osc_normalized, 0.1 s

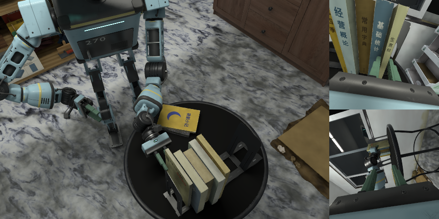R 364 -146 65, 84 54 0, 0 -1 -100, 43. L 747 67 121, 95 18 -25, 19 -98 0, 21. Base. Camera 1188 -82 1100, -57 19 -80, 35 94 -3

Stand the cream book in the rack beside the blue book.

[0.000, 0.000, 0.000, 0.000, 0.000, 0.000, 0.22, -0.072, -0.007, 0.001, 0.000, 0.000, 0.000, 0.62, 0.000, 0.000, 0.000]
